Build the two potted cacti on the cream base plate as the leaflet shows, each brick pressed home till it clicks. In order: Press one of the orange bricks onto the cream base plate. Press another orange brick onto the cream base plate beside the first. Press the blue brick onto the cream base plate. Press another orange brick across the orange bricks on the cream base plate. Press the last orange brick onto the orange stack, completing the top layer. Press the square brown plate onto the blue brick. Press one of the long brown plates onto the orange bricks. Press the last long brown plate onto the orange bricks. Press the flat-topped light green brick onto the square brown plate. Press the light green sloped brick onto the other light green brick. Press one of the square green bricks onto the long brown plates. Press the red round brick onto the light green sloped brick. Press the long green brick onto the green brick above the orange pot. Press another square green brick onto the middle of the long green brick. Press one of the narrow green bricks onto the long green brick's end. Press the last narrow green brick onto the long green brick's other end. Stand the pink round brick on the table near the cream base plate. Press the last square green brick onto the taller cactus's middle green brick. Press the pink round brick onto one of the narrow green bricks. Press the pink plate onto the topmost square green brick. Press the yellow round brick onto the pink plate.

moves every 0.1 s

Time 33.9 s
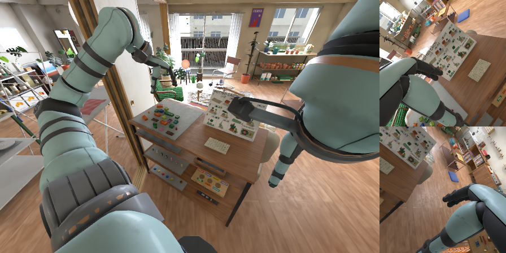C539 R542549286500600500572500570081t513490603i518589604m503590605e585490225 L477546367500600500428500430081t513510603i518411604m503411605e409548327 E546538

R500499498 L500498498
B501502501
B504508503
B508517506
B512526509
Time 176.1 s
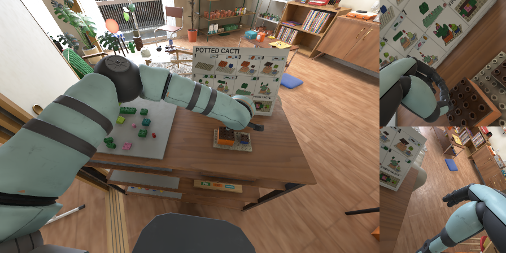C551 R603530314496600493552509585081t513490603i518589604m503590605e626516239 L537606336500600500486500401000t514466590i517458591m506464559e463536311 E507543

Lt501497499i500503499m500500499
Lt501504506i499493508m499501509
Lt500522514i499474515m498491531
Lt494537514i501459513m499467545
Lt498538508i504461504m500448537
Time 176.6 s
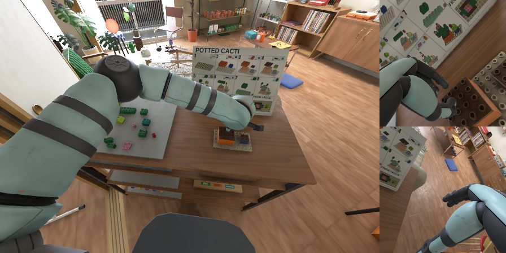C551 R603530314496600493552508585081t513490603i518589604m503590605e626516239 L537606336500600500486500401024t513483603i515435607m504458587e463536311 E507543

Lt500526501i505476498m501453519
Lt502514497i503490497
Lt501506498
Lt500503499i500498499
hold
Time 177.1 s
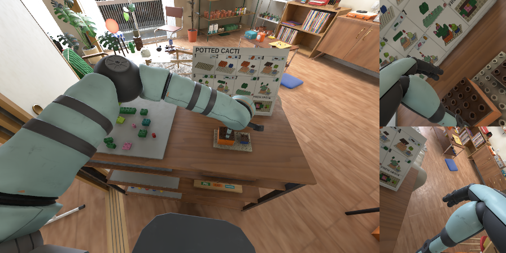C551 R603530314496600493552508585081t513490603i518589604m503590605e626516239 L537606336500600500486500401081t513511603i520411604m505411606e463535311 E507543

hold
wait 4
L499489499t500490501i500509501m500504499
L497480500t500485501i500514501m500509499
L487477504t500485501i500515501m500511500
L475479509500501500500t500494500i500506500m500512500
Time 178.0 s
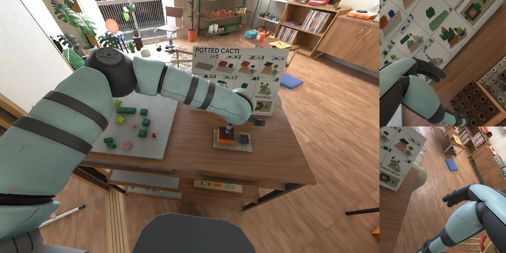C551 R603530314496600493552509585081t513490603i518589604m503590605e626516239 L535599337500600500486500401064t513498604i520423605m505419605e460531311 E507543

L462488514t500496500i500504500m500505500
L452497518499501500500m500505500
L448501520t500494500i500503500m501500500
L447502520500501501500t500499500i500501500m500502500
L448501519500502501500
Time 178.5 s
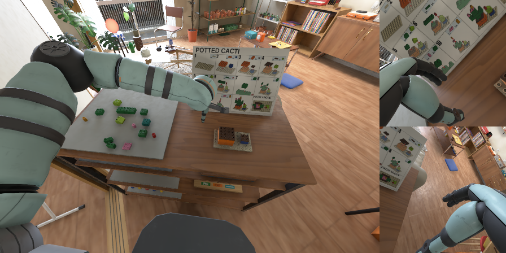C551 R603530314496600493552509585081t513490603i518589604m503590605e627516238 L510598347500600500484500401053t513493604i520428605m505426605e435530312 E507543

L448501519e455503493
L448502520500501500500m500501500e457502490
L448502520500501500500
L447502520500501500500
L447502520500501500500
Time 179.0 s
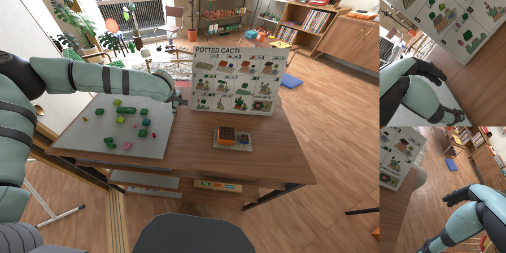C551 R603530314496600493552508585081t513490603i518589604m503590605e627516238 L481599359500600500481500402054t513494604i520428605m505427605e411532306 E507543

L448501520500501500500
L448501520500501500500
L448501519500501500500
L449501519500501500500e481503487
L448502520500501500500e485503489
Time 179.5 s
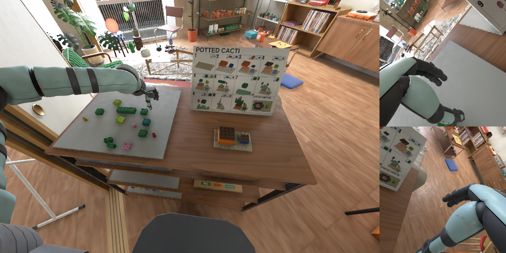C551 R603530314496600493552508585081t513490603i518589604m503590605e627516239 L453600370500600500479500402054t513494604i520428605m505427605e397534297 E507543

L448502520500501500500e488504491
L449501520500501500500
L448501520500502501500
L448501519
L449501519501501500500
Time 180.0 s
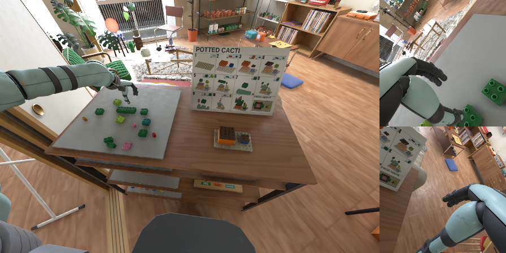C551 R603530314496600493552508585081t513490603i518589604m503590605e627516238 L424602382500600499476499403054t513494604i520428605m505427605e391538293 E507543

L450501519501501500500
L452502519501501501500
L458504516501501501500
L466508513
L477512508500501501500
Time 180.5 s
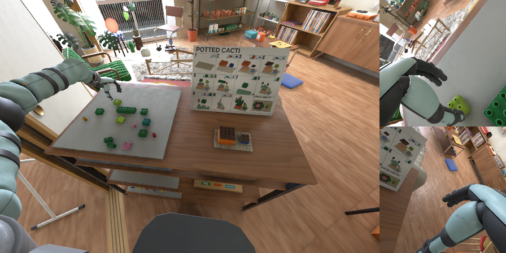C551 R603530314496600493552508585081t513490603i518589604m503590605e627516238 L399605391501600499475500403054t513494604i520428605m505427605e395549298 E507543

L488514504
L496508501
L500501499501500501500
hold
hold
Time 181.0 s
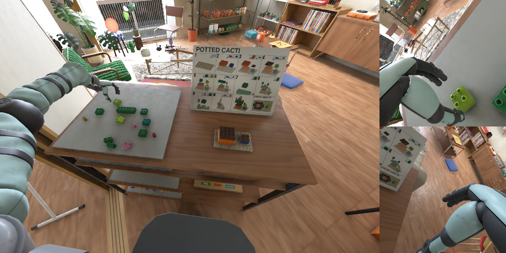C551 R603530314496600493552508585081t513490603i518589604m503590605e627516238 L396609393500600500474500403054t513494604i520428605m505427605e399553300 E507543

hold
hold
L501499498
L502499498
L502498498
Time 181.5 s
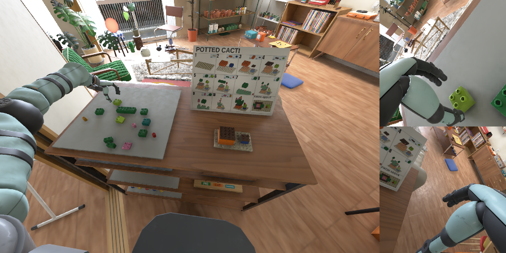C551 R603530314496600493552508585081t513490603i518589604m503590605e627516238 L396609393500600500474500403054t513494604i520428605m505427605e399553300 E507543

hold
hold
hold
L501506498t500494500i500506500m500505500
L500514498500499500500
L500514498m500505500
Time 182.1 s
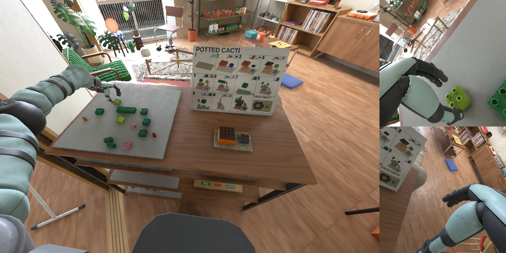C551 R603530314496600493552508585081t513490603i518589604m503590605e627516238 L396612393500600500475500403047t513490604i520432605m505430605e399555300 E507543

L500511498t499496500i500505500m500505500
L500507498t499496500i500505500m500505500
L501504498t500496500m500505500
L501501498t500496500i500505500m500505500
Lt500496500i500504500m500505500
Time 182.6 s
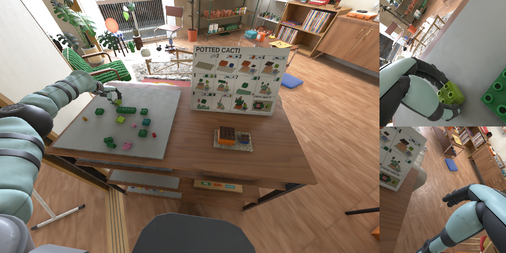C551 R603530314496600493552508585081t513490603i518589604m503590605e627516238 L396617393500600500475500403033t513484604i520439605m505438605e400558300 E507543

Lt500496500i500504500m500505500
Lt500496500i500504500m500505500
Lt500501500i500505500m500505500
L500496498t501492499i500503500m500503499
L500488498t501482496i499506498m500506497
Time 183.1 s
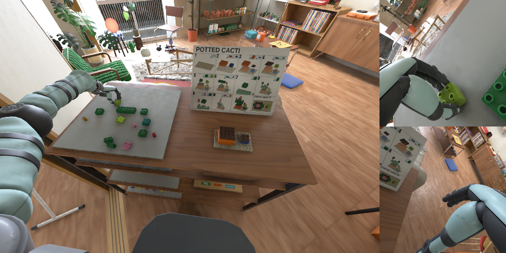C551 R603530314496600493552508585081t513490603i518589604m503590605e627516238 L396616393500600500475500403028t513483605i520443606m505442605e400557300 E507543

L501478498t502473492i499509497m500509496
L503471496i499510497m500510496e493480497
L509469495i499513496m500513495
L521470491
L533475485500499500500
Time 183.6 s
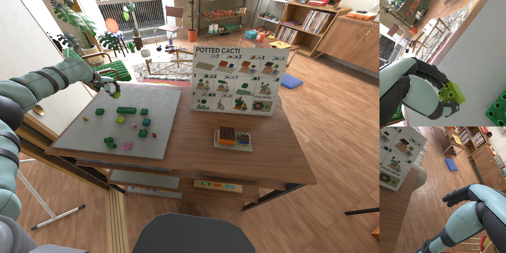C551 R603530314496600493552508585081t513490603i518589604m503590605e627516238 L403602390499600500475500403026t513481604i520442605m506442605e395547297 E507543

L542483481
L548492479500499499500
L550496479
L551498479e504486501
L551499479499499500500e509487506
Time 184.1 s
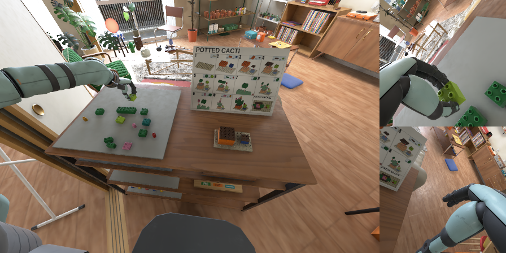C551 R603530314496600493552509585081t513490603i518589604m503590605e627516239 L429599380500600500477500403026t513481604i520442605m506442605e391536293 E507543

L550499479
L550498480500499499500
L549498480500499499500
L549498479
L550498479t503476492i498512497
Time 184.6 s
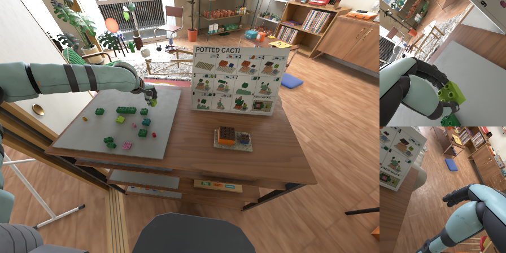C551 R603530314496600493552508585081t513490603i518589604m503590605e627516239 L457599369500600500479500402026t513481604i520442605m506442605e398532298 E507543

L549499479499499500500e525496516
L549499480e529496517
L549498480500499499500e530497516
L549499479
L549498479500499500500
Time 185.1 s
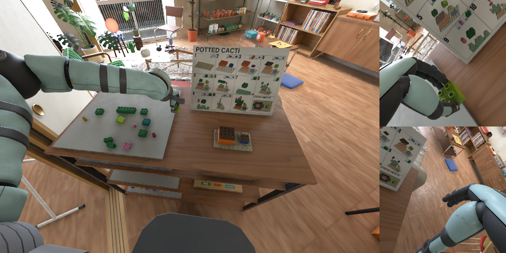C551 R603530314496600493552508585081t513490603i518589604m503590605e627516239 L485599358500600500480500402026t513480604i520442605m506442605e413530306 E507543

L549499479
L548498480
L548498480500499499500
L549498479
L549499479500499500500
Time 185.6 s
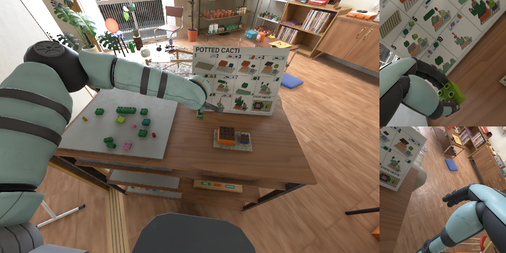C551 R603530314496600493552508585081t513490603i518589604m503590605e627516238 L512599347500600499482499402026t513480604i520442605m506442605e435530312 E507543

L548498480e549497500
L548498480e549499497
L548498479501499499500
L548499479
L547499480
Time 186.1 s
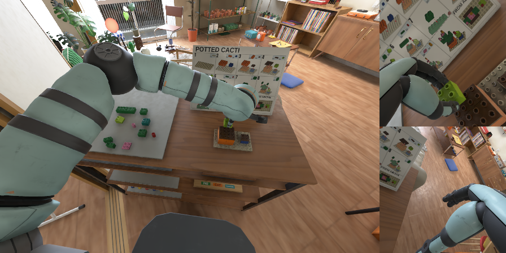C551 R603530314496600493552508585081t513490603i518589604m503590605e626516239 L540599336500600500484499401026t514480604i520442605m506442605e462530310 E507543

L544501481500499499500
L538506484
L530510487
L518514491501500500500
L508516495
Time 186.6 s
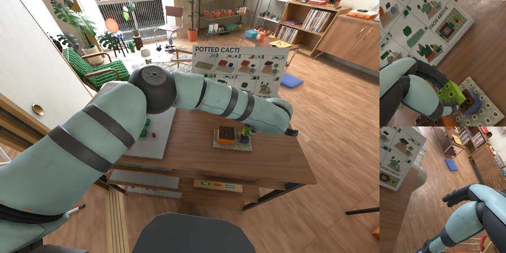C551 R603530314496600493552508585081t513490603i518589604m503590605e626516239 L557605330499600500485499401026t514480604i520442605m506442605e481537303 E507543

L502512498
L499506500500500499500
L499503499
L499501499
hold
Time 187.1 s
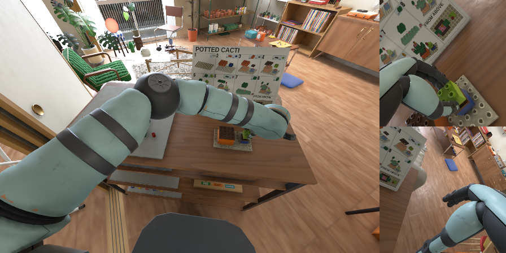C551 R603530314496600493552508585081t513490603i518589604m503590605e626516239 L557608330500600499485499401026t514480604i520442605m506442605e483540302 E507543

L499499499
hold
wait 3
L498498499
L496498499
hold
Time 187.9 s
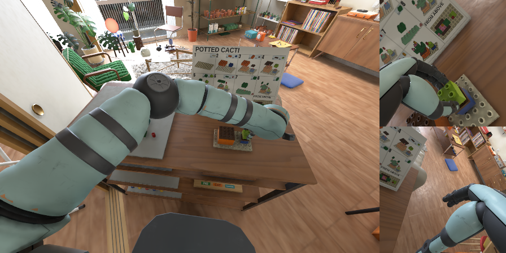C551 R603530314496600493552508585081t513490603i518589604m503590605e626516239 L557609330500600500485500401026t514480604i520442605m506442605e482540303 E507543

hold
hold
L498500500500500499500
L498502500500500498500
L499502499
L500501499
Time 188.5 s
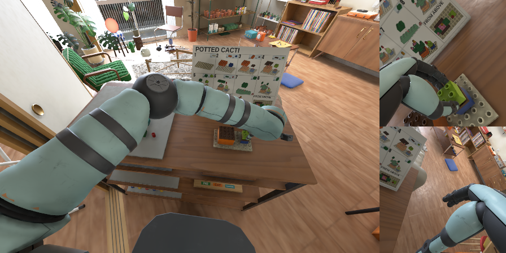C551 R603530314496600493552508585081t513490603i518589604m503590605e626516239 L557610330502600499485500401026t514480604i520442605m506442605e481541303 E507543

L499500500
L498499500
L497499499
hold
L498499498
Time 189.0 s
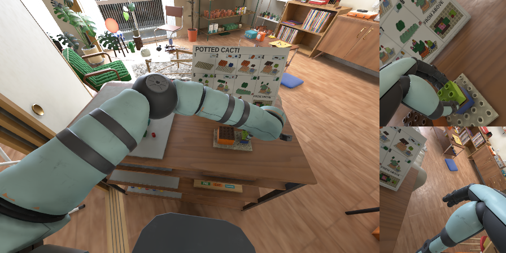C551 R603530314496600493552508585081t513490603i518589604m503590605e626516239 L557610330502600499485500401026t514480604i520442605m506442605e481541303 E507543

L499499497
L499503498
L499506500
L499507500t501476492i499513496m498512496
L499506500
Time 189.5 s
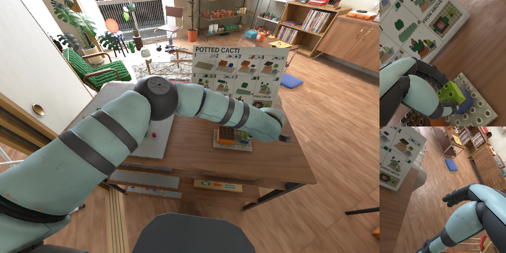C551 R603529314496600493552508585081t513490603i518589604m503590605e626516239 L557611330502600500485500401026t513481604i520443605m505443605e482542304 E507543

hold
hold
L499502499i499511497m500510497
L499499499
hold
hold
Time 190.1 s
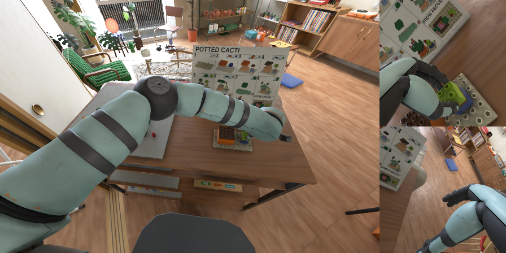C551 R603530314496600493552509585081t513490603i518589604m503590605e626516239 L557611330502600499485500401026t513481604i520443605m505443605e482542303 E507543

hold
Lt501487497i499506498m500505498
Lt500501500i500501500m500501500
Li500499500m500499500
L499497499t500501500i500498500m500498500
L499488499t500501500i500498500m500498500
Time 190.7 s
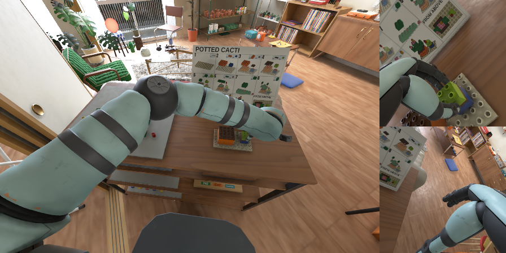C551 R603530314496600493552509585081t513490603i518589604m503590605e626516239 L557610330501600499485500401030t513484604i520441605m505441605e481542303 E507543

L497479499t500502500i500497500m500497500
L487476501t500508500i500492500m500492500
L475477504t500511500i500488500m500488500e479479509
L461485507t500509500
L450494509
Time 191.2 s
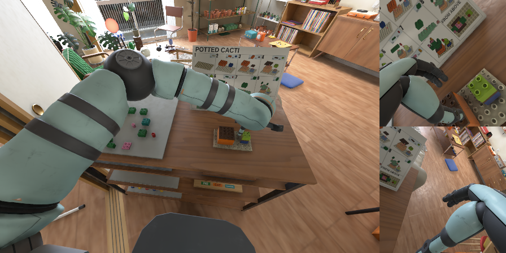C551 R602530314496600493552508585081t513490603i518589604m503590605e626516239 L544601332502600500485500401052t513493604i520429605m505429605e471532307 E507543

L445499511m500497500
L445500511
L445500510
L444500510t500499500
L444500510
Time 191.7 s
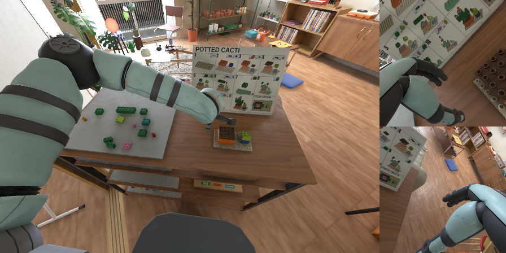C551 R603530314496600493552509585081t513490603i518589604m503590605e627516239 L511601339502600500485500401054t513494604i520428605m505427605e437528312 E507543

L444500510
L445501510
L445501511500500502500e454499489
L445500511e454497485
L445500510
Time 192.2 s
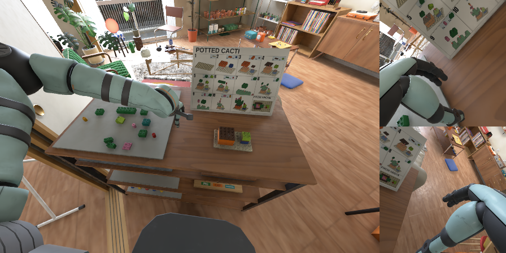C551 R603530314496600493552509585081t513490603i518589604m503590605e627516238 L484602345501600500485500401054t513494604i520428605m505427605e416528307 E507543

L445501509
L445500510
L446500510
L446500510
L446499511e473499475
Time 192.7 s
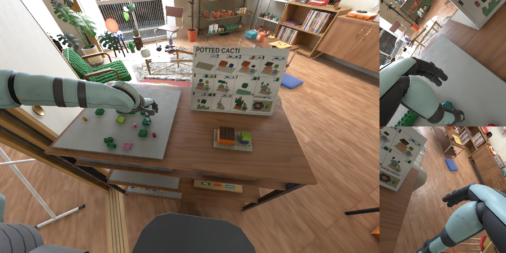C551 R603530314496600493552508585081t513490603i518589604m503590605e627516239 L451603351501600500485500401054t513494604i520428605m505427605e390529290 E507543

L446499511e476497475
L446500510e480499477
L446500510
L447500510
L450500509
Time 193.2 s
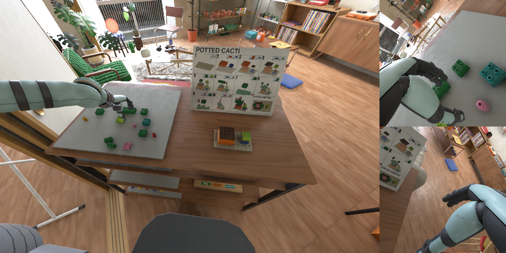C551 R603530314496600493552508585081t513490603i518589604m503590605e627516239 L425604357501600500485500401054t513494604i520428605m505427605e382529280 E507543

L456503508
L464506507
L476510504
L487513501500500501500
L495508500
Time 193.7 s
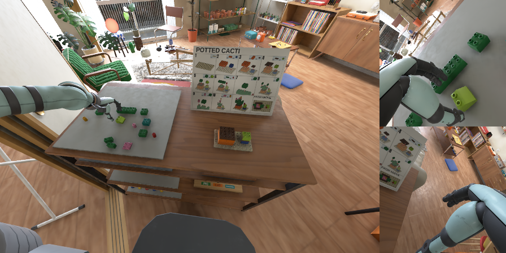C551 R603530314496600493552508585081t513490603i518589604m503590605e627516239 L410609360500600500485500401054t513494604i520428605m505427605e379531277 E507543

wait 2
L500498499
hold
L500500499t500497500i500503500m500503500
L501507499t500495500i500506500m500505500
L502514500500499500500t500495500
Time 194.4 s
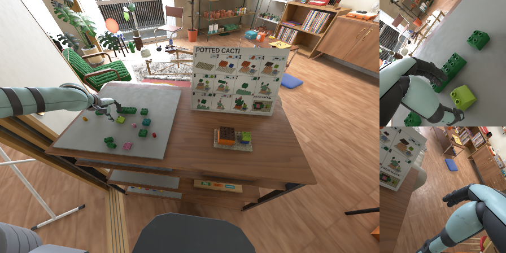C551 R603530314496600493552508585081t513490603i518589604m503590605e627516239 L410611360500600500485500401049t513492604i520431605m505429605e380532278 E507543

L502515500t500495500i500505500m500505500
L501512499t500496500i500505500m500505500
L500507498t500496500i500505500m500505500
L500503499t499496500i500505500m500505500
L500501499t499496500i500505500m500505500
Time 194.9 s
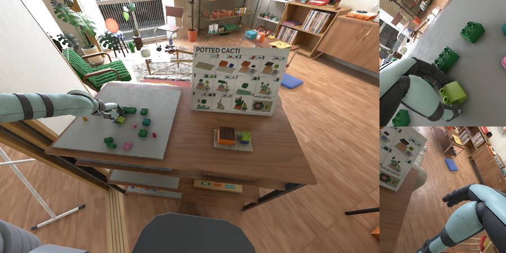C551 R603530314496600493552508585081t513490603i518589604m503590605e627516239 L411617360500600500486500401036t513486604i520438605m505437605e380535280 E507543

Lt500496500i500505500m500505500
Lt500496500i500505500m500505500
Lt500499500i500502500m500505500
Lt500501500i499499500m500503500
L500497499t501490498i499504499m500503499
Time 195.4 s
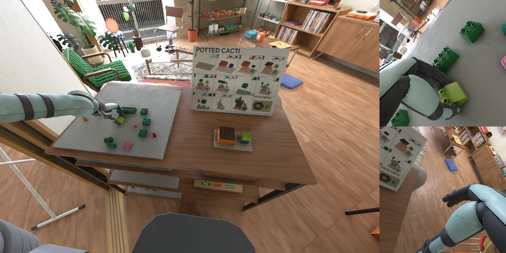C551 R603530314496600493552508585081t513490603i518589604m503590605e627516239 L411617360500600500486500401030t512485605i520442605m505442606e380535280 E507543

L500488499t502480495i498509498m500507497e501494499
L501478499t502473492i499512496m500510495e500489496
L503471498t502476493e499488494
L507469497t502476493i499513497m499512496
L518469495m499511496
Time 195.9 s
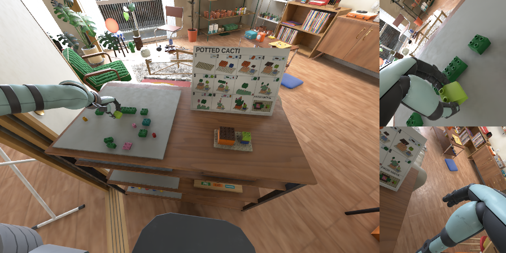C551 R603530314496600493552508585081t513490603i518589604m503590605e627516239 L412606360500600500486500401026t513482604i521443605m506443605e380529277 E507543

L531471493
L542479491
L549489489
L551495488
L552498488e519498524
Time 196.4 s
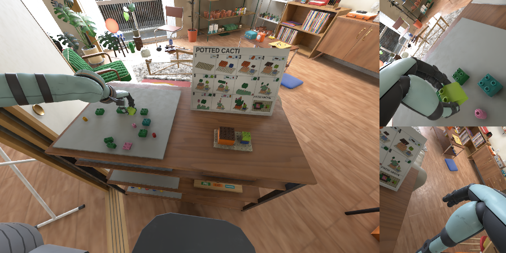C551 R603530314496600493552508585081t513490603i518589604m503590605e627516239 L435597355500600500486500401026t513482604i521443606m505443605e383527282 E507543

L552499488e523496526
L552498488
L552498488
L552499488
L551499488
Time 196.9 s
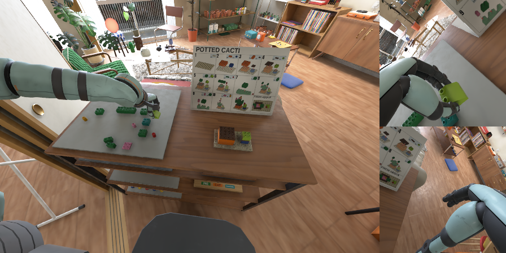C551 R603530314496600493552508585081t513490603i518589604m503590605e627516239 L464597349500600500486500401026t513482604i521443606m505443605e398525296 E507543

L551498488e540497525
L552498488e543496523
L552499488e544497520
L551499488
L551498488
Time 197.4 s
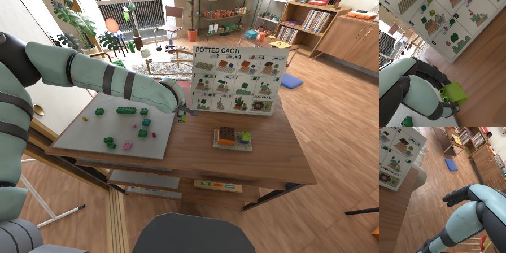C551 R603530314496600493552508585081t513490603i518589604m503590605e627516239 L493598343500600499486499401026t513482604i521443606m505443605e422524308 E507543

L551498488
L550498488
L550499488
L551498488
L550498488
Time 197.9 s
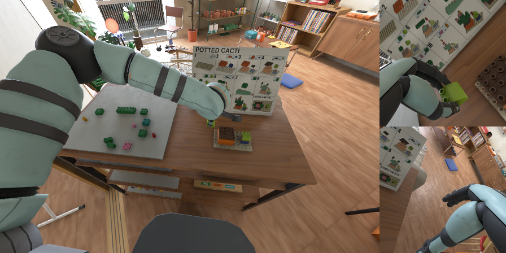C551 R603530314496600493552508585081t513490603i518589604m503590605e627516239 L522598337499600499486499401026t513482604i521443606m505443605e449525311 E507543

L550498488
L549498489
L547499489t503475492i498513495
L541501490
L534503492
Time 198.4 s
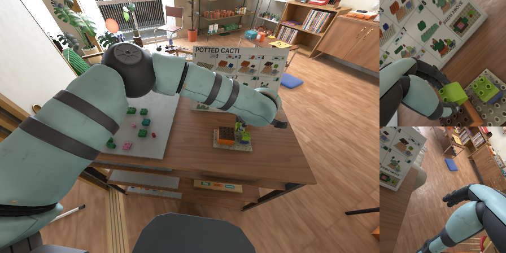C551 R603530314496600493552508585081t513490603i518589604m503590605e626516239 L549598331499600499486499401026t513482604i520444605m505443605e474530305 E507543

L523508495
L512512497
L504510499
L499506500501500499500
L498503500
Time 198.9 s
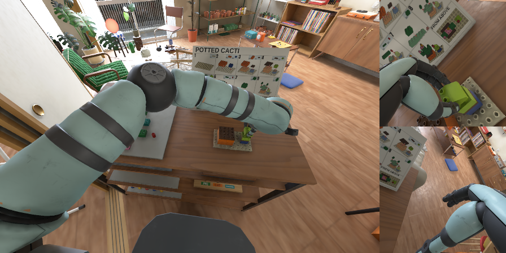C551 R603530314496600493552508585081t513490603i518589604m503590605e626516239 L556604330500600499486499401026t513482604i520444605m505443605e481535303 E507543

L498501499
L499500499
L499500499
hold
hold
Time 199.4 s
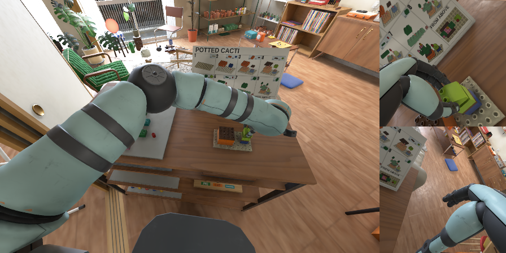C551 R603530314496600493552509585081t513490603i518589604m503590605e626516239 L556605330500600500486500401026t513482604i520444605m505443605e481536303 E507543

hold
L498499499500499499500
L497501500500497499500
L497502500500498499500
L497501499
L498500499
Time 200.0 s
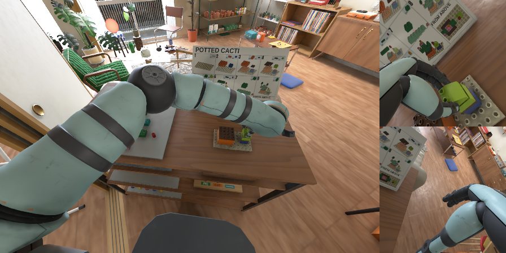C551 R603530314496600493552509585081t513490603i518589604m503590605e626516239 L555606330501600500488500401026t513482604i520443605m505443605e481536303 E507543

L500499498
L501499499
L501499500
hold
L498499500
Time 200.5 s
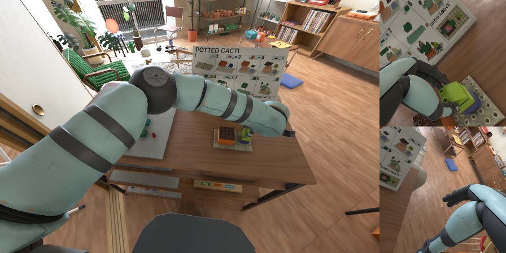C551 R603530314496600493552509585081t513490603i518589604m503590605e626516239 L556606330501600500488500401026t513482604i520444605m505443605e481537303 E507543

L498502500
L498505499
L498506498
L499507498
hold
